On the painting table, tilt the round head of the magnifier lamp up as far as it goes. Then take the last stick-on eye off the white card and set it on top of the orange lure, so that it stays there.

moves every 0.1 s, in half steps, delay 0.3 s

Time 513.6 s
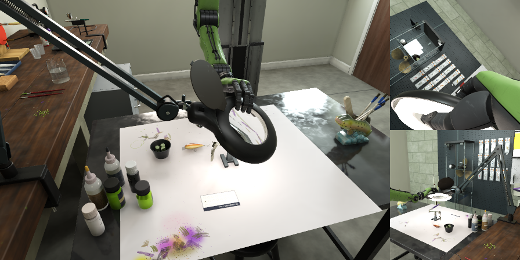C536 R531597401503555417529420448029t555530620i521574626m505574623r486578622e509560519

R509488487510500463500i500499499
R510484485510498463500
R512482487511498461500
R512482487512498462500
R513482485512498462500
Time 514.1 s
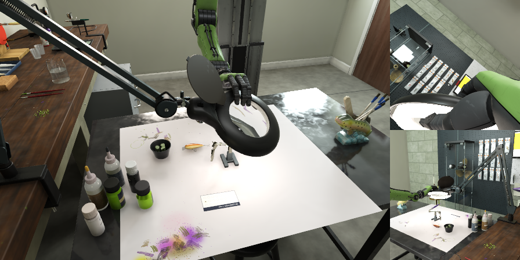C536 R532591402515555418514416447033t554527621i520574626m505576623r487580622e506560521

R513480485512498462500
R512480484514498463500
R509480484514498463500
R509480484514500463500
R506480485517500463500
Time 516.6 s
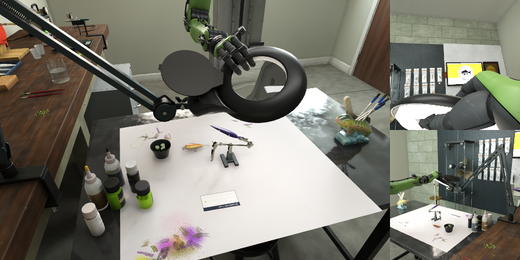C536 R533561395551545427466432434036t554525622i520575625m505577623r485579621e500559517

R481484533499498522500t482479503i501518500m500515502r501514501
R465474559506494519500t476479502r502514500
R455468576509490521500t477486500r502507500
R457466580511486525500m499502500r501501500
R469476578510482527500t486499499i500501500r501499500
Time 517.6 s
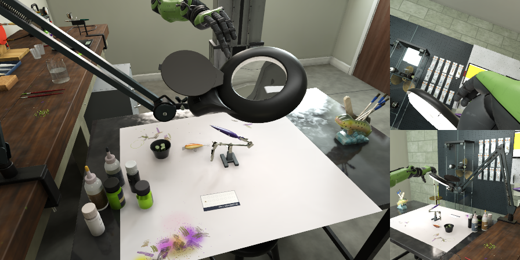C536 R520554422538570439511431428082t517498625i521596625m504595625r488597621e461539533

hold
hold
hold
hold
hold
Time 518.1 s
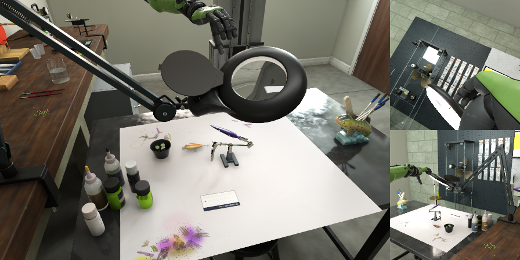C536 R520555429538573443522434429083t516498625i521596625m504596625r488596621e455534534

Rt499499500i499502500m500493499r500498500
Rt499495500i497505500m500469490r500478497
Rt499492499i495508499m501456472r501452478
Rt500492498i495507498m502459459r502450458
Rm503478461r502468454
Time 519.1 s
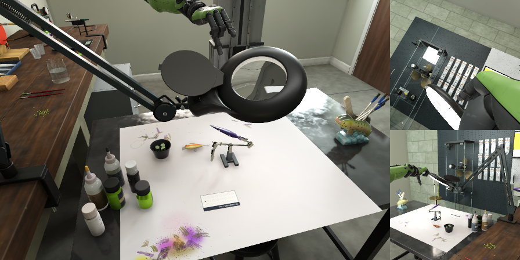C536 R520555429538573443522434429070t515488623i515602625m506544576r490540570e455534534

R500514500e500514500
R502526501e498526499
R500534500e498536499
R501542498e503542502
R501550498e508550506
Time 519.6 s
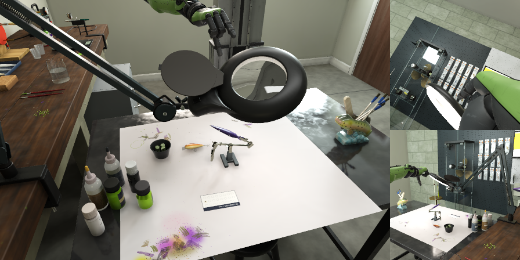C536 R520558429538573443522434429071t515488623i515604624m506544575r490540567e455537534

R503552500e507550505
R503548500e503546502
R501548498e502544501
R501546498e500544500
R501544498e500544500
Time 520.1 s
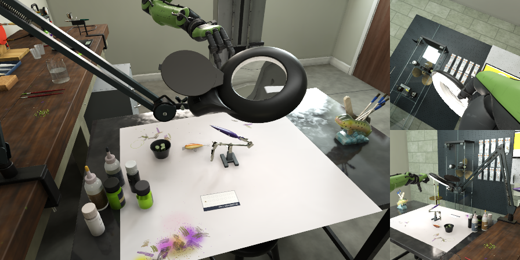C536 R520570429538573443522433429071t515488623i515604624m506544575r490540567e456549535

R503544500e498542499
R503544500e500544500
R501548498e502546501
R501546498e502544501
R501544498e500544500
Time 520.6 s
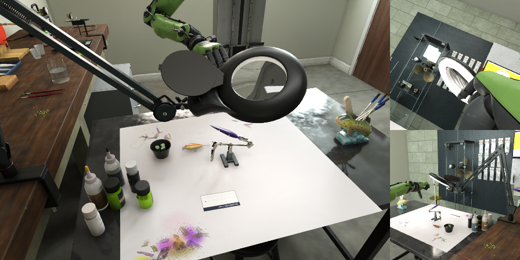C536 R520583429538573443522433429071t515488623i515604624m506544575r490540567e456562535

R501544498e500544500
R501546498e502546501
R503546500e502544501
R503546500e502544501
R503546500e502544501
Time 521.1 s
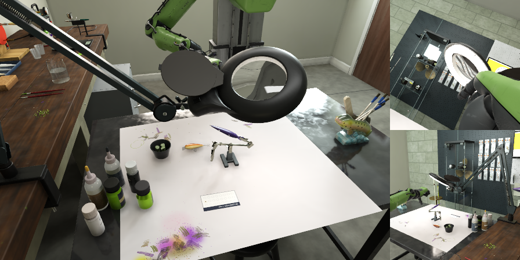C536 R520595429537573443522433429071t515488623i515604624m506544575r490540567e456574534

R501546498e500544500
R501540498e495540497
R501530498e490534493
R501520498e493522495
R500510500e498510499
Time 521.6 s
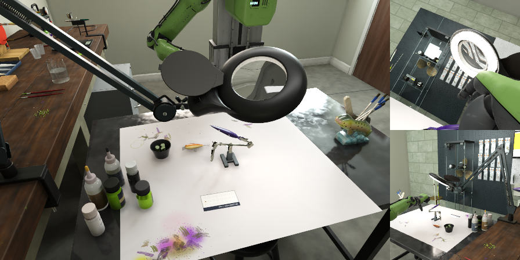C536 R520608429537573443522433429071t515488623i515604624m506544575r490540567e456587534

hold
hold
hold
hold
hold
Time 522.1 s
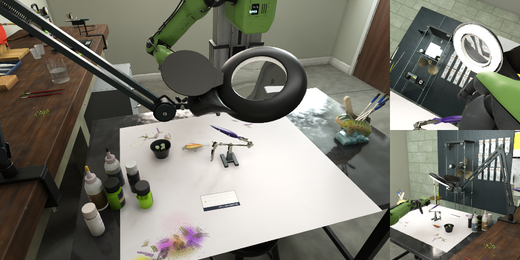C536 R520611429538573443522434429071t515488623i515604624m506544575r490540567e455589533

hold
R502500501
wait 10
R484512481502508501500t500511501i500495501
R466526458505516503500t500516501i500488501
R450536440504522505500t500517496i500488501
R441542428505524506500t500514489i500492499
R438544421504526508500t501512484i500491490
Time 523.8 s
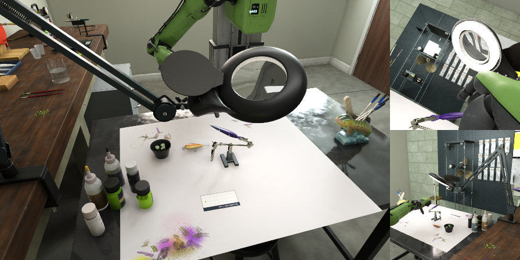C536 R517614425534575443519435426059t515497624i515598626m506544575r490540567e457591532

R440544418504526508500t501510487i500489484
R444544416504526508500t502513492i501490483
R445542412506524509500t501511497i501491490
R449540407505524511500t501512499i501490497
R453540405507522510500i501488500
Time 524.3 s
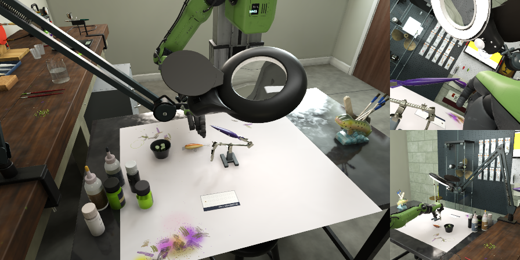C536 R500626404515579440505439421028t516518607i516579611m506544575r490540567e466600521

R456538400509520511500i501488500
R457536398512520511500i501488500
R464534396519520508500t500504500i501495500
R473532400524520505500t500505500i500496500
R490522414529516501500t500498499i501497499m500500499r500500499
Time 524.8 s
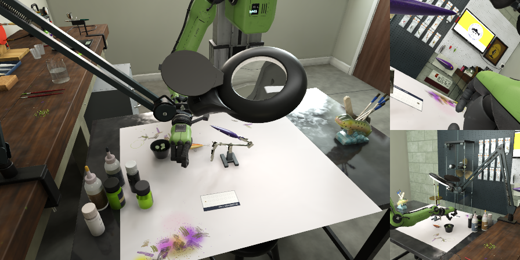C536 R486637379496584445494445417008t517530606i518562608m506544575r490540567e481605498

R507514436532514496500t501503497i502490496m500500497r500500497
R522504462535512493500t500501500i500499500m499500500r500500499
R534500480536510491500m500500501r500500501
R548500495535508488500t500499501i499503501
R556502503534508487500t500501501i500502501
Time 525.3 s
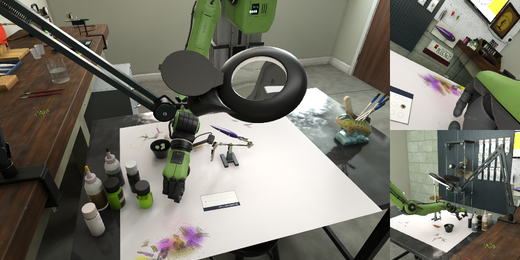C536 R486644360491595471480470407000t518534605i519554606m506544573r490540564e496595470

R551504507527506490500t500501500
R541502507520502492500
R523500506512502497500
hold
R500500500500500500500
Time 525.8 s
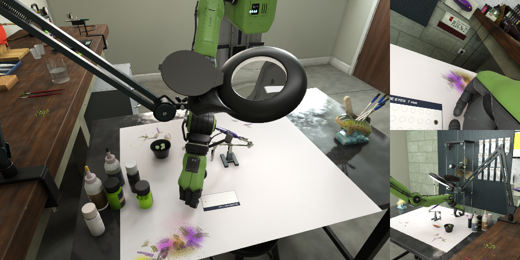C536 R499645361499600498474498404001t518535606i519558608m506544574r490540566e505587459

hold
R498500499
R483494496492498504500
R464486492483494510500
R450486491477490515500
R443488494473488517500
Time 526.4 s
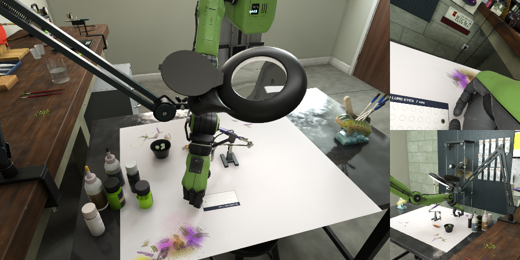C536 R499644361499600498474498404001t518535606i519558608m506544574r490540566e505587459

R446492500472488519500
R453494508472486519500
R464490523470484518500
R477482540471484516500
R499466560473482513500
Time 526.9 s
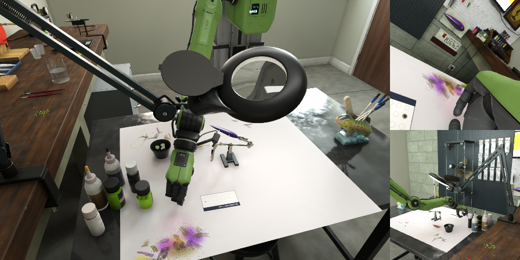C536 R484641359484595473487471405001t518535606i519558608m506544574r490540566e496594469

R518448574477480511500
R535436579481482509500
R546432577485482504500
R551432573487484501500
R550430570491488499500
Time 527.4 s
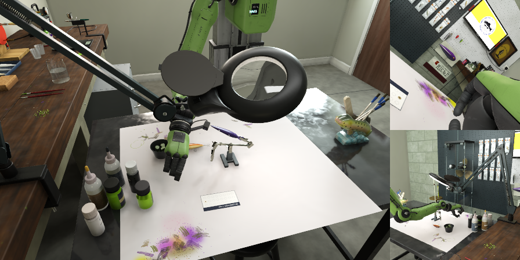C536 R485630375480584449507450414001t518535606i519558608m506544574r490540566e482604493

R549428569492490494500
R546426570493490493500
R544424566494492488500
R542420562494494484500
R541418556494494481500
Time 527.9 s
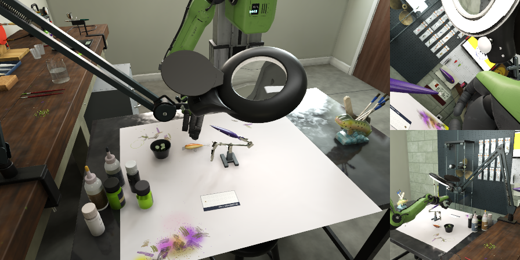C536 R498609393489579439516441421001t518535606i519558608m506544574r490540566e471602508

R540414551491494479500
R539410542489494475500
R537406534488494472500
R535404520485494470500
R530406507483496468500
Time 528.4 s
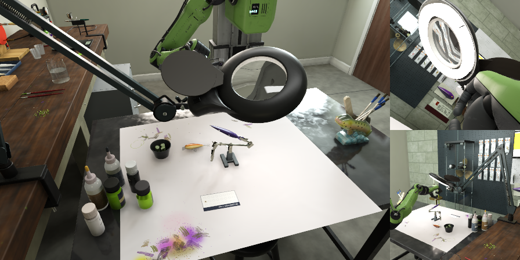C536 R510586408507574433509433427001t518535606i519558608m506544574r490540566e459593511

R525412496483498468500
R523418489483498468500
R518434488485498472500
R514452490490498480500
R508474496494500488500
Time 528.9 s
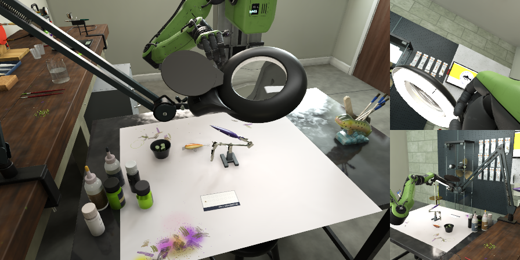C536 R518561409529558424490423437001t518535606i519558608m506544574r490540566e457589503

R504490498
R501498498
hold
hold
hold
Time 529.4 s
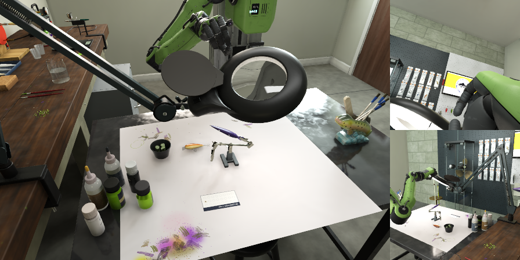C536 R520554408535551422483421441001t518535606i519558608m506544574r490540566e460591500

Rt500500501i499502502
Rt500493508i498511511m499501511r500499505
Rt500477517i497528517m498509531r499501524
Rt501460516i501539513m497537547r497527550
Rt498462508i503532505m497559538r497554550
Rt498476501i505518500m499553519r498564529
Rt497489498i503508498m501526502
Rm501510499r501518498
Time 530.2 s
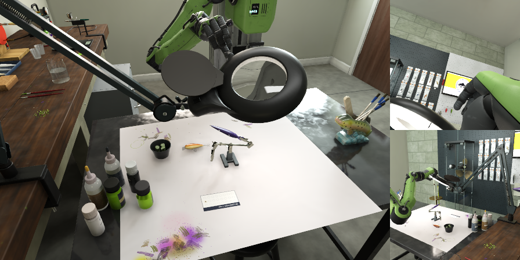C536 R520554408535551422483421441058t518505625i517593626m504564616r489550606e460591500

Rr500506498
Rt517512501i501506498m500488500r500494500
Rt517513501m500487501
Rt515511500i501505498m500488500r500492501
Rt511504499i500501500r500494500
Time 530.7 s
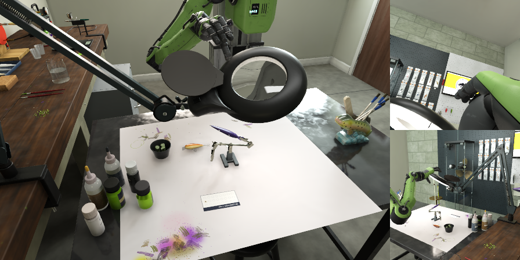C536 R520554408535551422483421441096t515489623i521602626m504605625r488606622e460591500

Rt509501499r500495500
Rt509500498r500496499
Rt509500498i500499500r500496499
Rt509500498i500497501
Rt508500498i500497501
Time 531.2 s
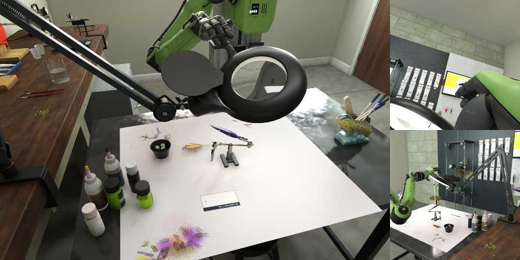C536 R520554408535551422483421441083t539501623i521606624m504591625r487594622e460591500

Rt508500497i500496501
Rt509500497i500498500
Rt509500497i500498500
Rt509501497i500497500
R505502493499500502500t509501497i500495501
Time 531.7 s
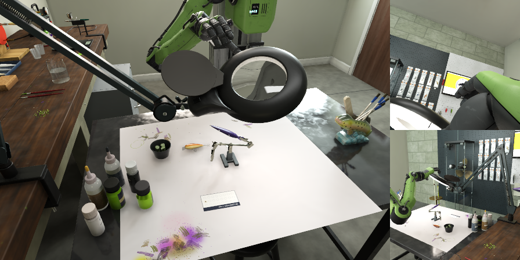C536 R520554408535551422483421441080t552501619i521602625m504591625r488591622e460591500

R516510482497502500500t509501496i500495500
R527516470496502499500t507501497i500495500
R535518461496502499500i500496500
R537518458497502500500i500496500
R533518460497502500500
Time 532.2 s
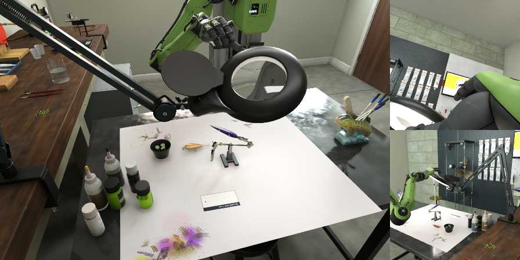C536 R522556405534550420482420442076t567502614i521596626m504591625r488591622e472600498

R525514471
R512506487
hold
R499500502500500500500
hold
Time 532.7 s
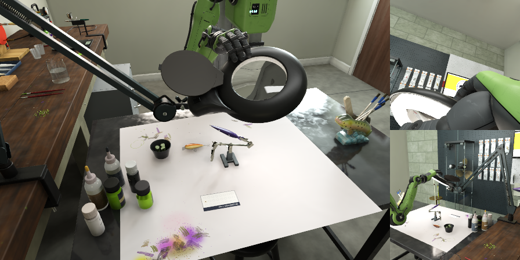C536 R530560396533548419482419444073t569503613i521591625m504591625r488591622e493609495

Rt498510501i500487500m500488500r500487500
Rt495525502i500485500m499491502r498489501
Rt493527503i500486500m499486498r497485499
Rt492530499i500493500m500486497r499486498
Rt493527497m501486497r500486497
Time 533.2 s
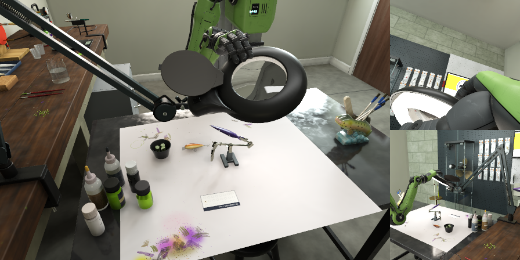C536 R530560396533548419482419444062t568508614i521584626m504585625r487584622e493609495

Rt492528494m501487496r502487496
Rt492527494m501487495r502487496
Rt493528493m500487495
Rt493528492m500489496
Rr502486497
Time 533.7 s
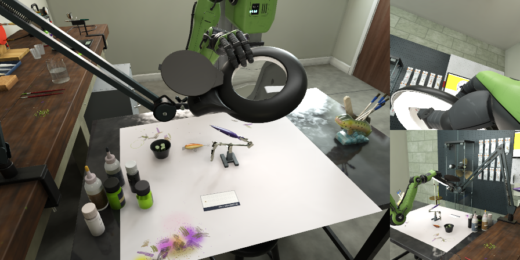C536 R531560396533548419483418445024t562533617i521574626m504570623r485574621e493609496

Rt493526492
Rt493525492r502485496
hold
R497494493504502491500
R496494492506502485500
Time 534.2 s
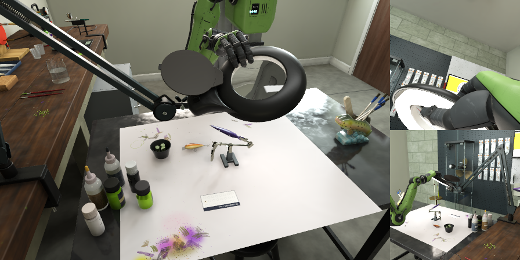C536 R531561397532548418484417446020t560537617i521574626m504569623r485575621e492609497

R495494494508502479500
R493494493509500474500
R492494494510500473500
R492494494511500471500t503531486
R491496496509500470500m500490496
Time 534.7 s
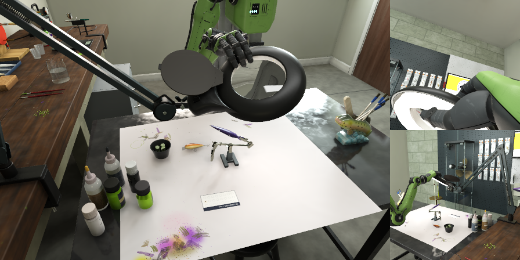C536 R531560397537546419478420444024t558532619i521574626m504569623r485576620e491608497

R490498497510500468500
R491500499512500467500t503534485
R491502499512500467500t504535484m500490497r501483497
R491506499513500465500m500490497
R492506501513500465500
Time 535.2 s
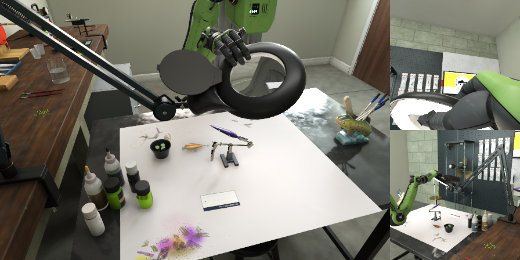C536 R530558397545541421466426442030t557527621i521574626m504569623r486578620e488607496

R492508504513500465500
R492510504513500468500
R492508504511502474500
R493508503512502479500
R494510501
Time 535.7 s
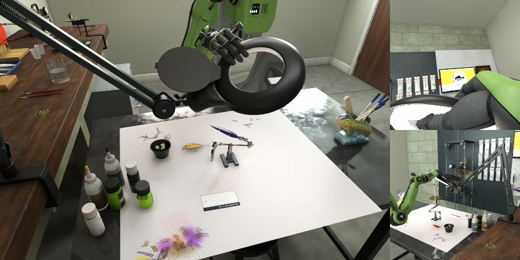C536 R529556397553535423455434439036t556522621i521574626m505573623r487580621e485606495

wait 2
R496508502510502493500t503523494m500492499r499491499
R497506505506504502500t501502500m500499500r500499500
R497502505504504508500t500498501i500502500m500501500r500501500
R498498503501504513500t500496501i500503500m500503500r500502500
R499496502497504518500t500496500i500505500m500504500r500504500
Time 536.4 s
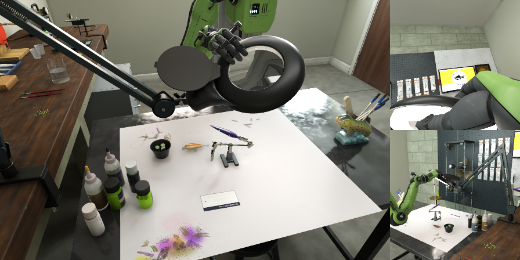C536 R529556397553536423456433440036t557523621i521574626m505573623r487580621e484606496

R500494503497504522500t492489502i500510500m500511501r500511500
R500494503495504524500t478479503i500517500m500519501r500514500
R500494507494502525500t473478503i500516500m500517502
R491488523493502527500t473484501m499511501r500505500
R483480542493498527500
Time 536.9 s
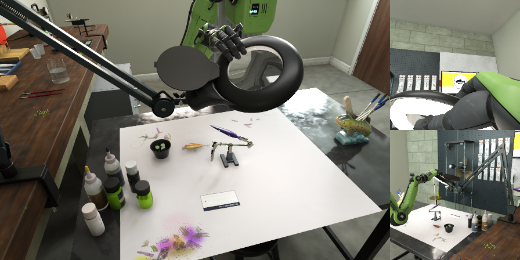C536 R528556398543542420468425442053t553514623i521582626m505581624r487588621e485605495

R495478548487492525500t489500499
R513480544481486523500t492503499m500501500
R525486537477482523500t494503499
R530494534477480523500
R529504535477480523500t498500500
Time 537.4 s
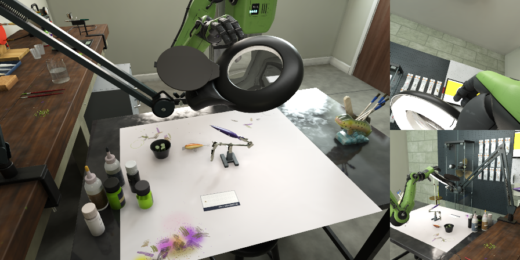C536 R526551406535544417489414450084t521496625i521595626m504595625r487596621e472600499

R528514540478480524500
R527538544483480524500
R523562546491482523500
R507584535504490518500
R492598519519498511500
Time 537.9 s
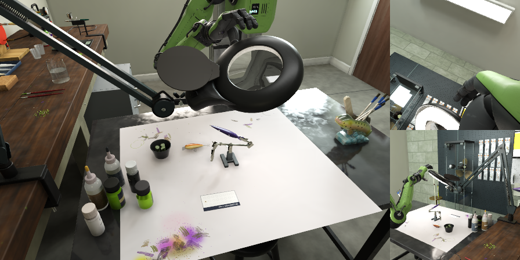C536 R534552417541535416517406470083t515498625i521595626m504596625r487596621e464597510

R476602503530506507500
R469602492533510502500
R462600485534514500500
R457596484534514497500
R460584487530514497500
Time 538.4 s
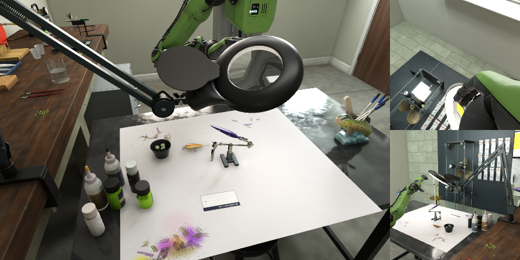C536 R532577423539550423529414459083t515498625i521595626m504596625r487596621e461596524

R465568490522512496500
R479540495513508499500
hold
hold
hold
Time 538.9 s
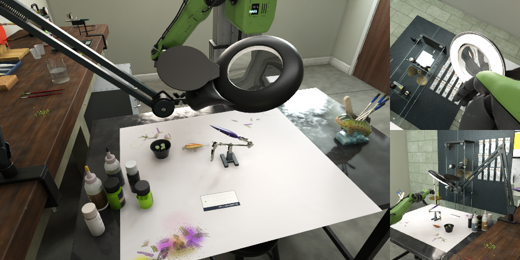C536 R522600420533567434520427435083t515498625i521595626m504596625r487596621e460595528

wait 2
Rt500499500i499502500m500494499r500499500
Rt500496500i497505500m500473491r500481498
Rt500493499i496508499m501457474r501458484
Rt500492498i495507498m502459458r502450460
Rm502475460r502465450
